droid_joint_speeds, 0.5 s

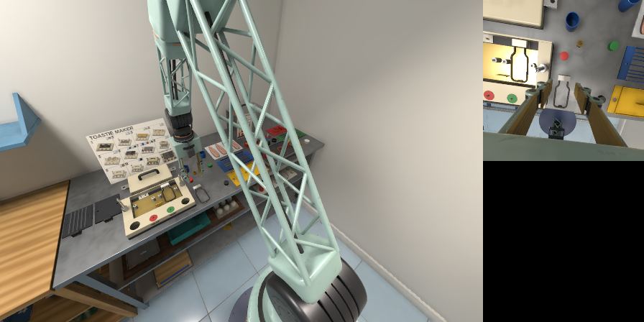R joints -1 34 116 1 30 1, 705 16 118, 0 1 -100, 0 -100 -1, 62. Torso joints 154. Base. Camera 50 161 743, 63 -44 -64, -57 -82 0

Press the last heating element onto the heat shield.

[0.00, 0.15, 0.03, 0.00, -0.18, 0.00, 0.65, 0.000, 0.000, 0.000, 0.000]
